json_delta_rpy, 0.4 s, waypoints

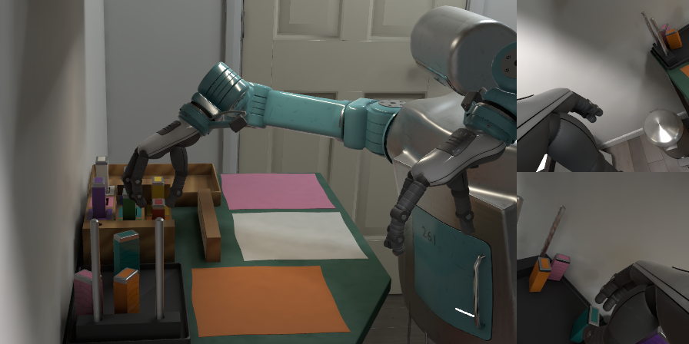R 607 -241 952, 15 12 -98, 98 -11 14, 34, tips 15 22 124, 21 71 125, 4 71 125. L 418 221 1043, 0 0 -100, -100 0 0, 96, tips 15 12 123, 21 -106 124, 4 -106 125. Base. Camera 1034 893 1416, -45 -83 -32, -88 47 4

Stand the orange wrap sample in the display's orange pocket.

{"right": {"position": {"x": 25.1, "y": 45.9, "z": 2.1}, "rotation": {"roll": 6.5, "pitch": 4.7, "yaw": -24.7}, "grip": 0.36, "thumb": {"thumb_x": 0.1, "thumb_y": -1.0, "thumb_z": 0.1}, "index": {"index_x": 0.0, "index_y": 0.0, "index_z": -0.3}, "middle": {"middle_x": 0.0, "middle_y": -0.1, "middle_z": 0.0}}}
